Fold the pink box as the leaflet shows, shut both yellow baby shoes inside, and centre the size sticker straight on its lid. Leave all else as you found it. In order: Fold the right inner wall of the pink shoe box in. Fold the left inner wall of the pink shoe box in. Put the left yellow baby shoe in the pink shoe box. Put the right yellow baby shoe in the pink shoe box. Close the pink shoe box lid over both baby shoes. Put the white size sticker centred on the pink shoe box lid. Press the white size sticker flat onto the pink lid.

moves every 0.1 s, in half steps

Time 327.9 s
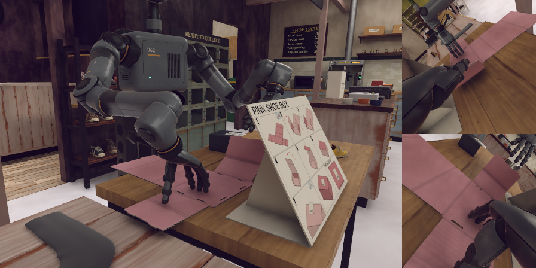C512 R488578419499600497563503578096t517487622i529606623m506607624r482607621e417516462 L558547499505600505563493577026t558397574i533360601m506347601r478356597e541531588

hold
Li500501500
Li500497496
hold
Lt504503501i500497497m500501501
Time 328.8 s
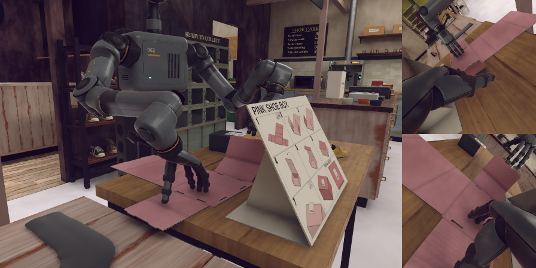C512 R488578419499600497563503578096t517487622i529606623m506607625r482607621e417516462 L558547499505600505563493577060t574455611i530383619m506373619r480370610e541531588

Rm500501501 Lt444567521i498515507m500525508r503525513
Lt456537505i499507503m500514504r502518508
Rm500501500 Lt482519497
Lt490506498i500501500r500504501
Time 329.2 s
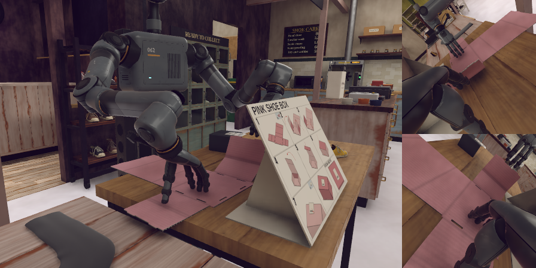C512 R488578419499600497563503578096t517487622i529606623m506607625r482607621e417516462 L558547499505600505563493577096t522509623i529395624m506392625r482392621e541531588

L503504490494500506500t494497500i499506501m500507500r501508500
L505512478481498515500t496488501i499512501m500512500r501512500
L505518470474498521500t499488501i499513500m500511500r501512500
L506520468472500522500i499511500m500512500r501512500
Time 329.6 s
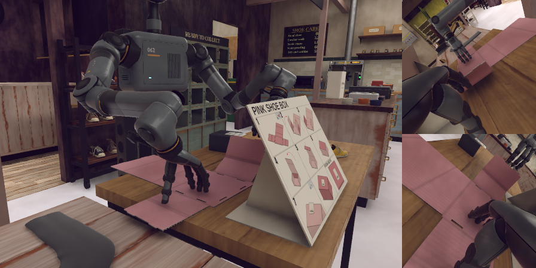C512 R488578419499600497563503578096t517487622i529606623m506607625r482607621e417516462 L558549494493599491563511577076t517500624i528409625m506404625r483405621e539533588

L506520468472500522500i499510500m500512500r501512500
L506520468472500522500t499503499i500505500m500511500r501506500
L504522468472500522500t499513498i500504500m500505500r500505500
L500528468472498522500t499504500i500501500m500500499r500503500
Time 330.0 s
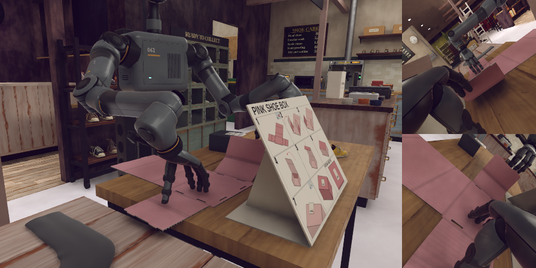C512 R488578419499600497563503578096t517487622i529606623m506607625r482607621e417516462 L558553486476593471559537572072t516504624i527416625m506415625r484414621e535535585

Rm500501500 L495536471475498519500t500489501i500505500m500501500r500503500
L486546470480500517500t500498500i500501500m500502500
L481542469483500513500t500497499
L479532468486498510500t500496499
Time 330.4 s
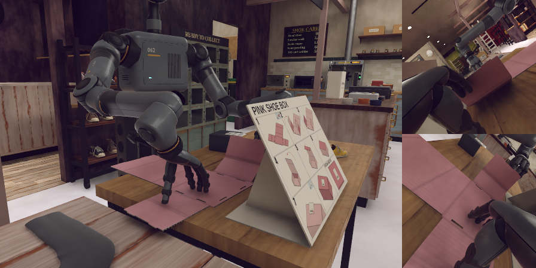C512 R488578419499600497563503578096t517487622i529606623m506607624r482607621e417516462 L554561480465584458553555565065t516499624i527418625m506417625r484416621e531537582

Rm500501501 L477514467489500507500t500493499
L473500466492500506500t500498500i500502500m500501500
L474492464494500506500t501486500i499509499m500505499e499498491
L474492462494500506500t502474497i499516498m500508498e502496492
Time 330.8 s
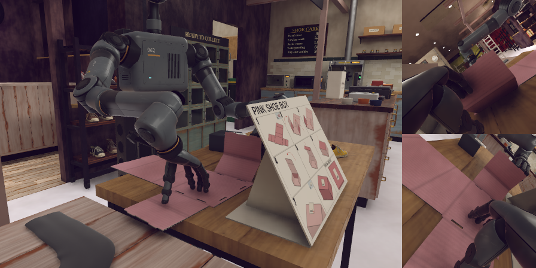C512 R488578419499600497563503578096t517487622i529606623m506607624r482607621e417516462 L548561472461579453550561561050t517488624i526423624m506420624r484416621e528537579

L474494464491500508500t502474497m500507499e501496490
L472500464489500509500t499507500i501491501m500495501e501496490
Rm500501502 L474504462488498511500m500491502e503494490
L474510464488498511500m500493501e504494487
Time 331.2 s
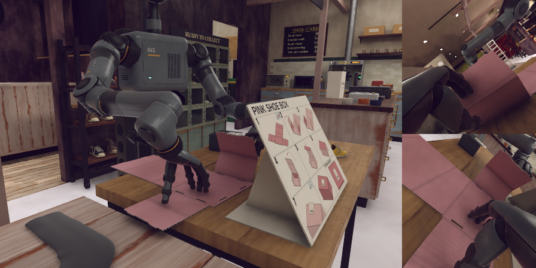C512 R488578419499600497563503578096t517487622i529606623m506607624r482607621e417516462 L542560466457573447546568557045t517482624i526422625m506419624r484417621e529536576

L474512464492500506500t500507500e503494484
L476514465501500498500i500498500e505492485
L479514468512500489500e508490488
L483518474522500484500m500501500e511490491
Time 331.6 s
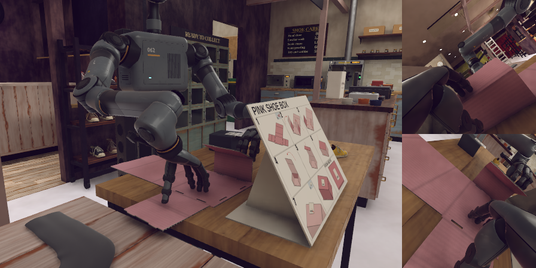C512 R488578419499600497563503577096t517487622i529606623m506607625r482607621e417516462 L536562458458575449548566558057t517489624i527416625m506413625r484417621e530534573

Rm500501500 L484522478523500482500m500503500e510490489
L489526482522500484500i500501500m500505500
L495522490516500488500m500507500
Rm500501500 L501518496i500504500m500508500r500501500
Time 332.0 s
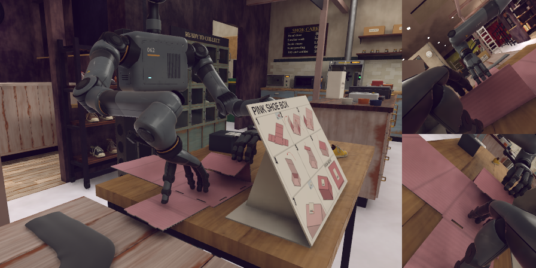C512 R488578419499600497563503577096t517487622i529606623m506608625r482607621e417516462 L534564455466584457554554564059t517489624i527414625m506413625r484415621e532532571

L504516501i500505500
R499516502498500506500 Li499506500m500509499r500502500
Lr500502500
Li500503500m500505499r500501500
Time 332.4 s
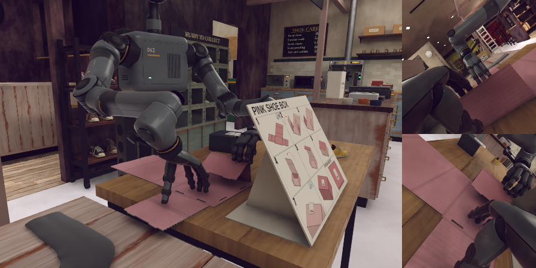C512 R488578419499600497564503577096t517487622i529606623m506607624r482607621e417516462 L534565455466584457554554564057t517489624i527416625m506415625r484416621e532532571

L505518504502500501500t500496500i500499500m500501500
L507522504499500504500i500499500m500499500r500500501
L505522504t500496500
Rm500501501 L504522501t500496500i500501500m500501500r500501500
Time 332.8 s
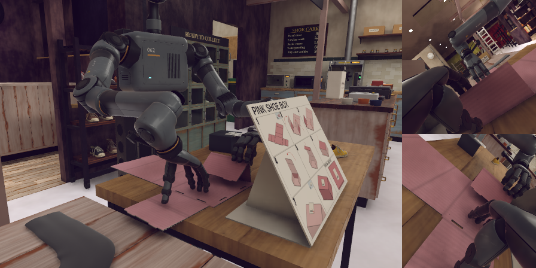C512 R488578419499600497564503577096t517487622i529606623m506607624r482607621e417516462 L534566455465582456553557563057t517486624i527412624m506412624r484413621e531533571

L502522501t500496500i500501500m500501500r500500499
L502522501m500501500r500500499
L502522501t500497499m500501500r500501500
Rm500501501 L504522501t500497500i500502501m500500501r500502501
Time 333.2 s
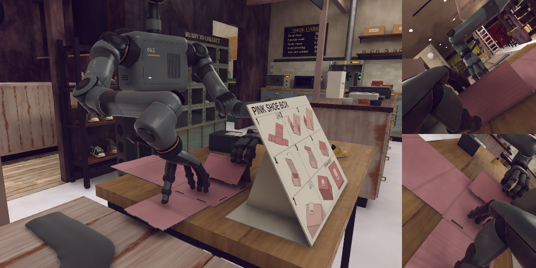C512 R488578419499600497564503577096t517487622i529606623m506607624r482607621e417516462 L533567455464582455553557563056t517481623i528409624m506408624r483409620e531533570

L503520499513500494500r500502501
L503518499521500486500i500502500m500501500r500502501
L500508494525500481500t500499500i500501500m500500499
R498516499 L498506493528500478500t500498500i500499500m500499500
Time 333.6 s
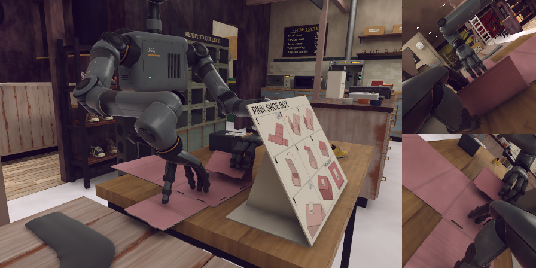C512 R488578419499600497563502577096t517487622i529606623m506607625r482607621e417516462 L533570455474591468558541570054t517480624i528410625m506408624r484410621e533531569

L496504492531500476500
L496504492531500476500
L496504492533500475500t500499500
L495504490534500473500t500499500
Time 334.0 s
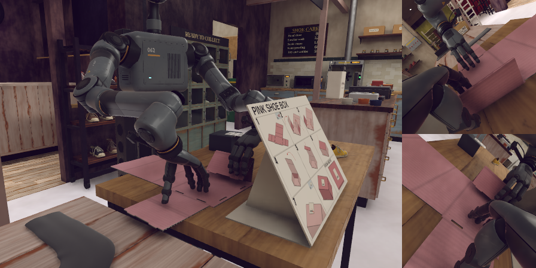C512 R488578419499600497563502577096t517487622i529606623m506607625r482607621e417516462 L533571454492599490563512577053t517478624i528409625m506407625r484410621e535526563

L493502489533502475500
L495504490531502476500t500498500
L496502492514500488500e505478478
L497502495492498506500
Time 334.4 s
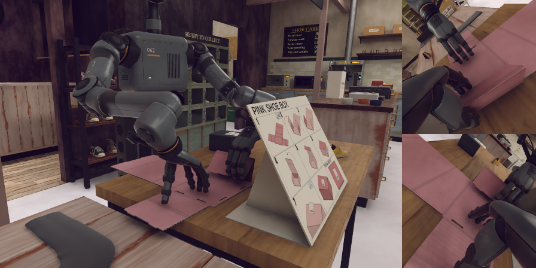C512 R488578419500600498563502577096t517487622i529606623m506608624r482607621e417516462 L532571453505600505563493577052t517476624i528409625m506407625r484410621e535520555

Rm500501501 L499504496491500508500t500499500
L498506493503500499500r500499500e501488490
L495504490511500491500t499499500e501478477
L495504490514500488500t499498500
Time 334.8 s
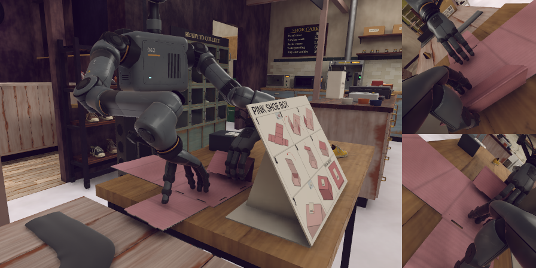C512 R488578419499600497563502577096t517487622i529606623m506607625r482607621e417516462 L531571452506600507563490577051t517476624i528409625m506407625r484410621e536518554

L496504492511500491500
L499502496t501495498i500505500m500502499r500501500
Lt502482494i499513500m500506499r500502500
Rm500501501 Lt503471489i499520499m500510499r500504500
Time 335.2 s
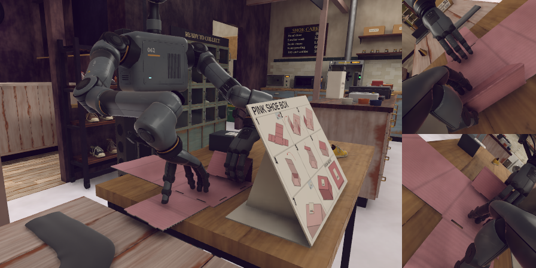C512 R488578419499600497563502577096t517487622i529606623m506607625r482607621e417516462 L531571452509599511562486577039t517469622i527415625m506411624r484411621e535516552

Lt503472489i499518499r500505500
Lt503475490i499517498m500509499r500505500
Lt503475490i499519497m500508499r500505500
R498516499 Lt504475490m500508499r500505499
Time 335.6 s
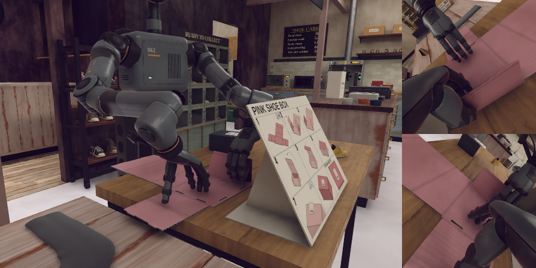C512 R488578419499600497563502577096t517487622i529606623m506606625r482607621e418516462 L532571452509599511562486577030t517465621i527419625m506418624r484416621e535517552

L496500492t504473489i499518497m500507499r500505499
Rm500503500 Lr500505499
L496502492t504472488r500505500
L496512494i499515498
Rm500503500 L494522494502502501500r500504500
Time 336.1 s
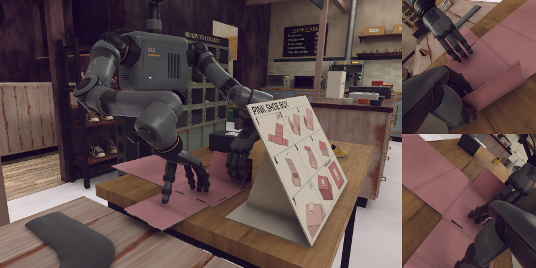C512 R488578419499600497563503577096t517487622i529606623m506606625r482607621e418516462 L532571452509599510562486577028t516466622i526422624m506420623r485422621e535516552

L492526491510502495500
L489526488519500487500m500506499r500504500
R497518497m500504500 L488526486525500483500m500505500r500503500
L487526483526500483500t505469486r500500501
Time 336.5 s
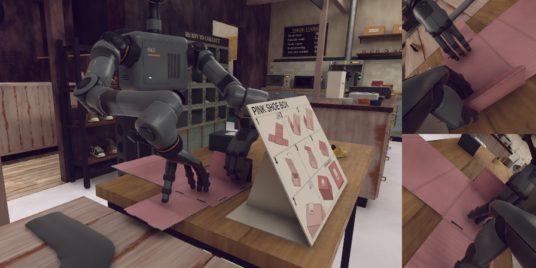C512 R488578420499600496564503577096t517487622i529606623m506607625r482607621e417516462 L531571451518596520561473575031t516472624i526426624m506422623r485425620e531512546

L488526486524500485500t505466485r500497501
L489524488522502484500
Rm500504499 L490524493519500487500r500500499
Lr500504499
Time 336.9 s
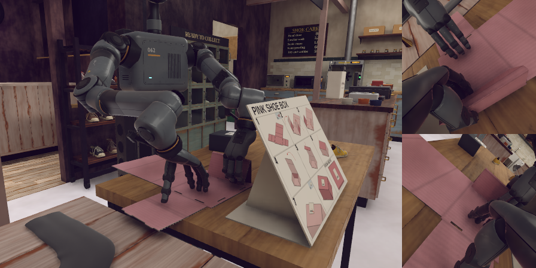C512 R488578420499600497564503577096t517487622i529606623m506608624r482607621e417516462 L530572449523594527559465573033t515472624i526425624m506421623r485422621e526507539

L494522498513500492500
R501516496
R503514499m500501501 L499520504r500499500
hold
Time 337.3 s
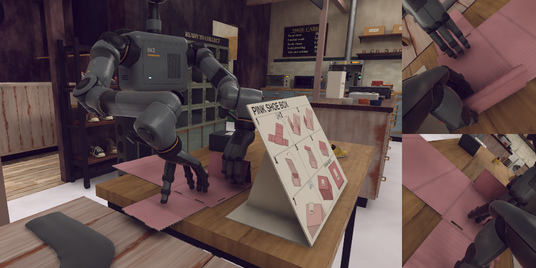C512 R488578420499600497563503577096t517487622i529606623m506608624r482607621e417516462 L529572449524593529558462572032t515472624i526426623m506422623r485423620e524506537

Rm500501501
Rm500501501 Lt504470489i499509499m500503500r500501500
R501516496 L504520508499502504500t501488497i500503500m500501500r500501500
Rm500500501 L507520511491502510500t500501500i500499500m500499500r500499500
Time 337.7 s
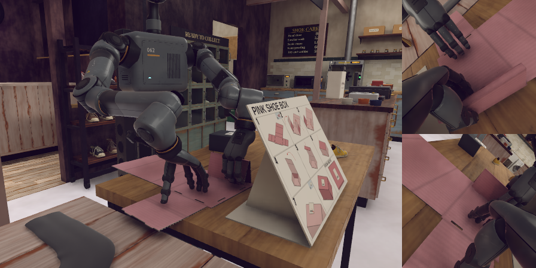C512 R488578419499600497563503577096t517487622i529606623m506609624r482607621e417516462 L529572449522594525560466573032t515472624i526426623m506422623r485423620e526507538

L510518514485502514500
L513516513484502516500
Rm500499501 L516506509482502517500m500501500r500501500
L516502509480502517500m500502500r500503500
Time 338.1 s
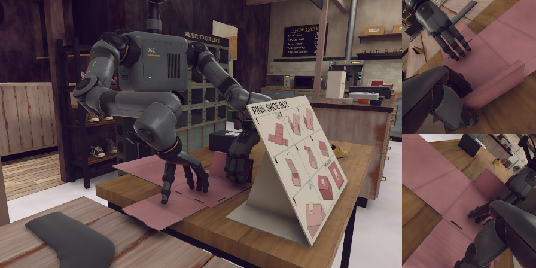C512 R488578419499600498563502578096t517487622i529606623m506609624r482607621e417516462 L531574451511599512564484575034t515474624i526425623m506421623r485422620e532515548

Rm500498502 L514502509480502517500m500504500r500504500
L514502509482500515500m500504500r500504500
L509502505488500511500m500504500r500503500
R501516498
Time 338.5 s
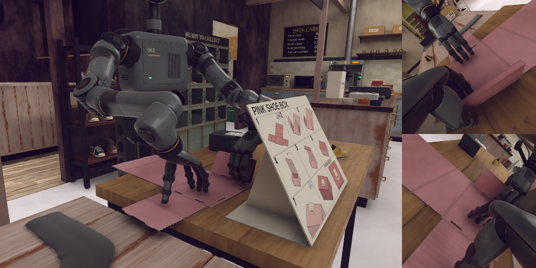C512 R488578420499600498563502578096t517487622i529606623m506607625r482607621e418516462 L533573453501600501565499576032t515474624i526425623m506425623r485426620e536520556

Rm500499501 Li500501500m500503500
Li500503500
Lt502501500i500500501m500498501r500501501
L503504497499500502500i500505501r501507501
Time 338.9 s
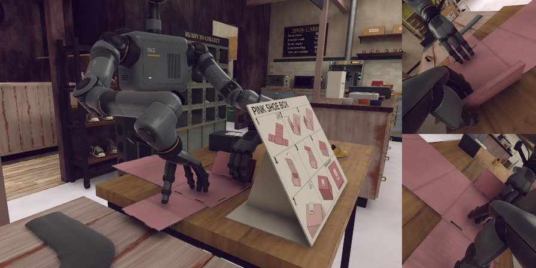C512 R488578420499600498563502578096t517487622i529606623m506607625r482607621e418516462 L533573453501600501565499576032t516474624i526426624m506426624r485427621e536520556

L501506496i499509501r501511500
L499506496499500502500i499511501r500499500
L498504493t500496499i500504500m500501500r500500499
L498504493t501483495i500504497m500505499
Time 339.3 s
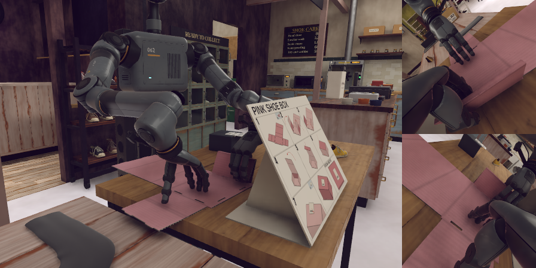C512 R488578420499600498563502578096t517487622i529606623m506607625r482607621e418516462 L532574452500600500565500576027t517473623i525434625m506425624r485431621e535520555

Lt503471490i499510495m500508498r500504499
L500504494t503471488i499514494m500509497r500504499
L496502492i499515495m500508498r500504499
L495502490t503475490i499517495r500504499
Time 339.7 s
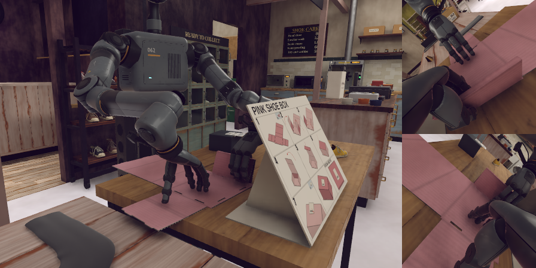C512 R488578420499600498563502578096t517487622i529606623m506606625r482607621e418516462 L532574452500600500565500576013t517465621i525436623m506434622r486434620e535520555

R499516497 L493502489t504475490
L493502489t504474489i499516495m500503500r500504499
Lt504472488i499516494m500503500
R497516497m500501500
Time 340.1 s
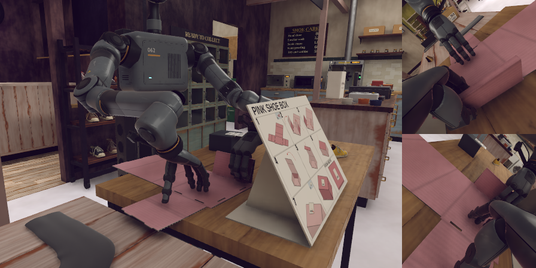C512 R488578420499600497563503578096t517487622i529606623m506606625r482607621e417516462 L532574451500600500565500576012t516465622i525438623m506436622r486436620e535519554

R497516497496502505500 L497502495
hold
R499516497
Lm500503499
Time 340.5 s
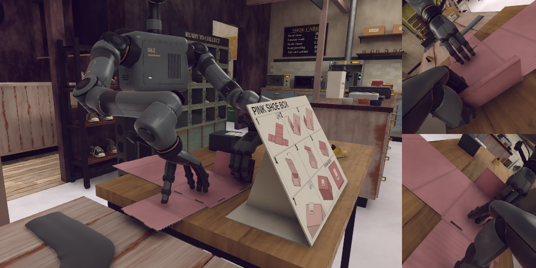C512 R488578420499600497563503577096t517487622i529606623m506607624r482607621e417516462 L532574451500600500565500576010t516464622i525438623m506436622r486436620e535519555

hold
L496502494
R501516498 L497502497
Lt505474489
